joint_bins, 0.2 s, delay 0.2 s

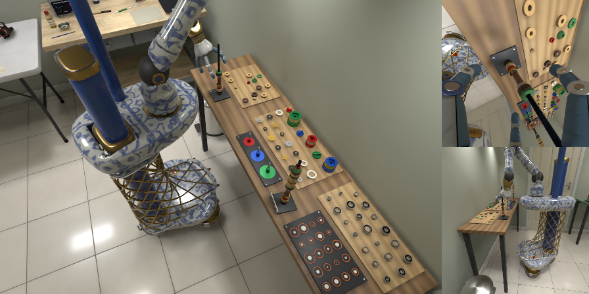R joints 13 39 55 129 -69 62 156, 397 98 932, 18 -39 -91, 39 -82 42, 127, tips 0 -71 147, 62 36 147, -62 36 147. Torso joints 587. Base. Camera -251 -774 1760, 37 46 -81, 77 -63 -1

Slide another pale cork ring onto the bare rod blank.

135 142 131 100 134 126 99 178 128 131 128 123 126 128 133 125 128 128 128 128 128
